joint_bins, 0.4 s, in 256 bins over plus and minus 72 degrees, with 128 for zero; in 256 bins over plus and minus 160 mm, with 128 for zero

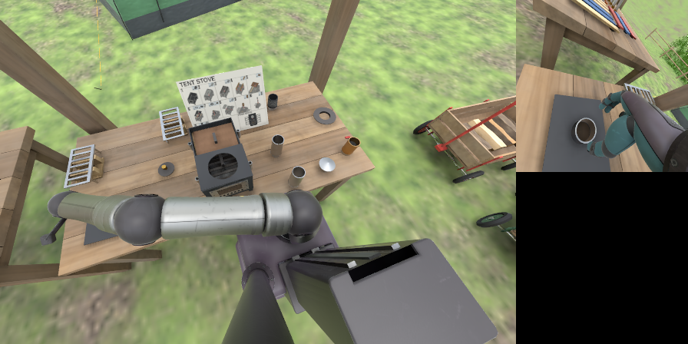R joints -77 75 -25 41 23 31 4, 349 716 104, 0 0 -100, 54 84 0, 68, tips 15 6 124, 24 88 125, 6 88 125, -10 40 66, -22 39 60. Torso joints 597. Base. Camera 0 138 801, 41 -14 -90, -32 -95 0

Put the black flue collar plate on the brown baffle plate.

128 130 128 128 128 127 128 180 128 128 128 128 128 128 128 128 128 128 128 128 128 128 128 128 128 128 128
